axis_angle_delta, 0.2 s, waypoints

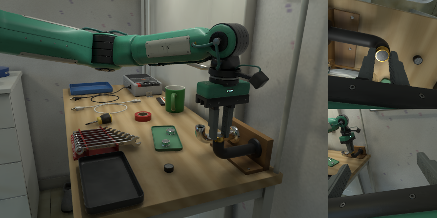R 613 -75 321, 40 91 -7, 92 -39 8, 110. L 605 527 104, 0 -1 -100, -68 -73 1, 23. Camera 718 -47 354, -38 87 -32, 91 41 1

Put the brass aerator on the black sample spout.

right position: 0.0 0.0 0.0; rotation: 0.61 -0.79 -0.07 0.1
left position: 0.0 0.0 0.0; rotation: 0.00 0.00 -1.00 26.0; gripper: 0.0
